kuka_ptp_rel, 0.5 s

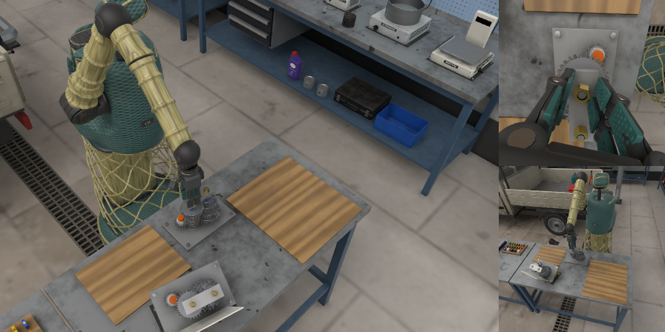R joints 156 -12 4 108 13 -47 100, 692 -106 181, 1 1 -100, -98 17 -1, 30. Torso joints 573. Base. Camera 1598 -658 1455, -51 47 -72, 64 77 5

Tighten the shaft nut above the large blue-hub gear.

PTP_REL {A1 -1.36, A2 9.76, A3 7.86, A4 -0.18, A5 -16.86, A6 0.60, A7 -30.87}
